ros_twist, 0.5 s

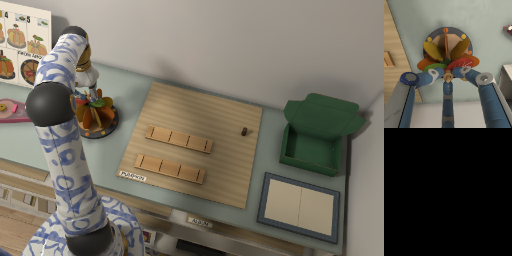R 502 204 150, -1 0 -100, 57 82 0, 19, tips 0 -17 146, 14 9 146, -16 9 147. Base. Camera -142 -243 1145, 53 8 -85, 25 -97 7

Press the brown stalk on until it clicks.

twist: {linear: {x: 0.000, y: 0.000, z: 0.047}, angular: {x: 0.00, y: 0.00, z: 0.00}}
gripper: {position: 0.027}
thumb: {thumb_x: 0.000, thumb_y: -0.011, thumb_z: 0.000}
index: {index_x: 0.008, index_y: 0.005, index_z: 0.000}
middle: {middle_x: -0.006, middle_y: 0.004, middle_z: -0.002}
cmd_vel: {linear: {x: 0.000, y: 0.000}, angular: {z: 0.000}}
